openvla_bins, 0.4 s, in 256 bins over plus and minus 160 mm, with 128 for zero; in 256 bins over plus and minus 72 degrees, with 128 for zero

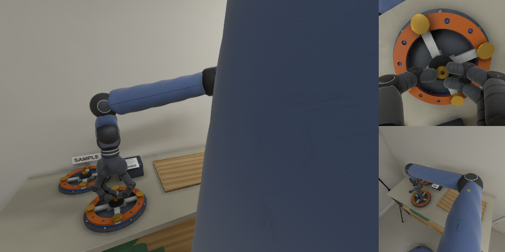R -287 279 664, 1 97 24, -100 -1 6, 13, tips 0 -19 158, 15 16 160, -15 15 160. Base. Camera 491, -1 -97 -26

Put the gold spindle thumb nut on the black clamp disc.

128 128 127 129 194 146 0 128 128 128 128 128 128 128 128 128 128 128 128
